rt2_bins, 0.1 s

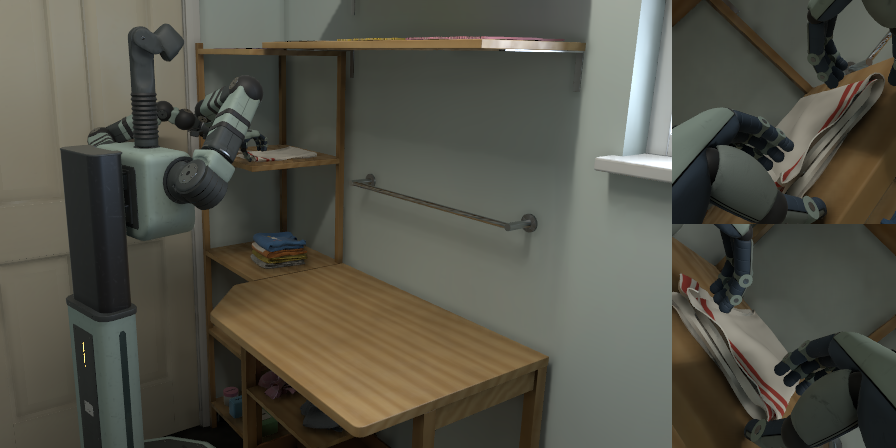R 511 111 410, 50 12 -86, 85 11 51, 44, tips 12 11 104, 18 68 105, 3 68 105, -11 68 102. L 527 219 407, 38 -33 -86, -74 45 -50, 47, tips 13 -9 105, 18 -68 105, 3 -68 105, -10 -69 102. Base. Camera -862 -1540 726, 71 66 -25, 68 -73 1

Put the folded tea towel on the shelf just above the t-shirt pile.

0 127 128 128 128 128 128 110 128 128 128 128 128 128 128 128 128 128 128 128 128 128 128 128 128 128 89 128 128 128 128 128 128 128 128 128 128 128 128 128 128 128
